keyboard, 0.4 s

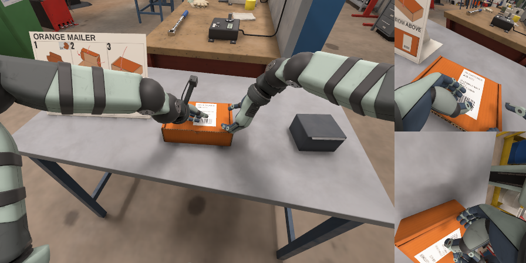R 105 399 433, -53 61 59, -13 63 -77, 44, tips 13 11 104, 18 67 105, 4 68 105, -10 68 102. L 16 397 444, 79 56 27, 55 -43 -72, 20, tips 12 -23 104, 17 -56 105, 3 -56 105, -11 -55 102. Base. Camera 496, 0 73 68, 100 0 0

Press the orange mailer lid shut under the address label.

R> d21 r38 s7 z14 thumb 0 -3 0 index 1 5 -1 middle 0 3 0 ring 0 3 0 L> a23 r39 s4 z26 thumb 1 14 1 index 0 -14 0 middle 0 -15 0 ring 1 -17 -1
